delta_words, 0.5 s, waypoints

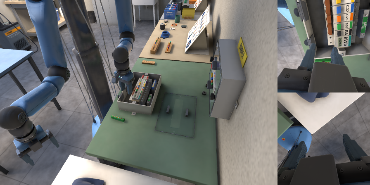R -441 607 345, 0 100 0, -71 0 -71, 94. L -123 622 719, -1 100 0, 82 1 -58, 41. Base. Camera 738, -6 67 74, 100 8 0

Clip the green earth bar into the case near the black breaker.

R left 1 up 1 away 1 tipaway 0 L left 2 up 1 away 2 tipaway 0 B506501483
